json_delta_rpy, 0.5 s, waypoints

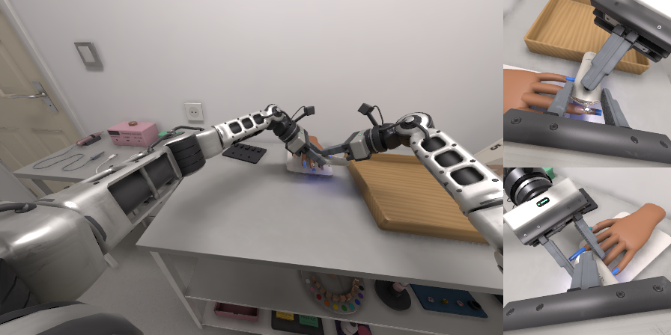R 646 30 119, 22 79 -57, 96 -26 0, 0. L 644 42 97, 20 -79 -58, -97 -25 0, 46. Base. Head 26 35. Camera 119 38 384, 74 36 -57, 44 -90 0

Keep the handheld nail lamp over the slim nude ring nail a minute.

{"right": {"position": {"x": -7.4, "y": -25.5, "z": 13.2}, "rotation": {"roll": -0.2, "pitch": 0.1, "yaw": 0.0}}, "left": {"position": {"x": 0.2, "y": -0.6, "z": 2.3}, "rotation": {"roll": -0.4, "pitch": -0.2, "yaw": 0.1}, "grip": 0.33}, "head": {"pan": 0.1, "tilt": 0.0}}
